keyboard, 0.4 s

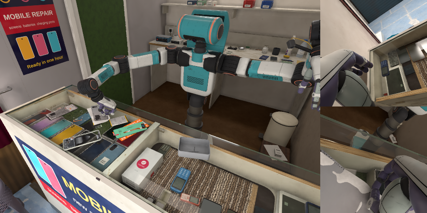R -290 606 838, -16 98 -9, 87 18 46, 0, tips 17 43 101, 20 52 102, 7 32 72, -8 28 66, -17 31 57. L 490 309 529, 0 100 0, 20 0 98, 93, tips 15 10 122, 21 -103 119, 4 -105 123, -13 -106 119, -28 -102 98. Camera 1550, 0 54 84, 100 0 0

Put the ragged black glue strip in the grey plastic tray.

R> r4 middle 0 1 -1 ring 0 0 -1
